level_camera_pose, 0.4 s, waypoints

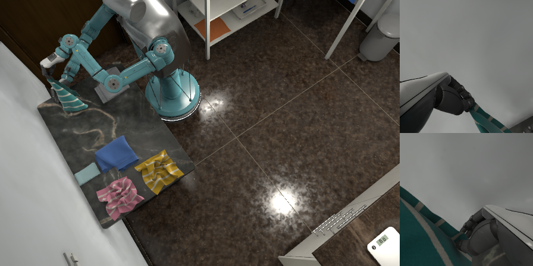R -857 1528 816, 30 14 -94, -95 0 -31, 14, tips 16 31 124, 21 59 126, 4 60 125. L -807 1288 832, -36 87 -35, 62 50 60, 0, tips 15 -47 123, 22 -51 126, 4 -43 124. Base. Camera 2409, -3 93 37, 100 3 0
R286882454530514406405500469014t500500500i500500500m500500500 L298822458464587465562550560000t500500500i500500500m500500500 B500500500

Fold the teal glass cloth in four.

R287882454529514405404500471000t500506500i500490500m500492500 L298822458464587465563550559000t506469481i497524486m501509494
